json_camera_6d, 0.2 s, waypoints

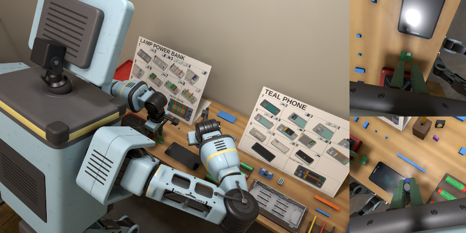R 100 105 1197, -6 28 96, 99 -13 10, 10. L -73 83 1298, 0 65 76, -58 62 -53, 15. Base. Camera 1075, -1 -67 -75
{"right": {"position": [0.100, 0.105, 1.197], "rotation": [-0.150, -0.952, 0.265, 0.987, -0.129, 0.097], "gripper": 0.010}, "left": {"position": [-0.073, 0.083, 1.298], "rotation": [0.814, 0.440, -0.380, -0.581, 0.618, -0.530], "gripper": 0.015}, "base": [0.000, 0.000, 0.000]}

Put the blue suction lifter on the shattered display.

{"right": {"position": [0.088, 0.101, 1.203], "rotation": [-0.178, -0.947, 0.267, 0.982, -0.151, 0.118], "gripper": 0.000}, "left": {"position": [-0.107, 0.054, 1.304], "rotation": [0.812, 0.388, -0.436, -0.580, 0.616, -0.533], "gripper": 0.015}, "base": [0.000, 0.000, 0.000]}
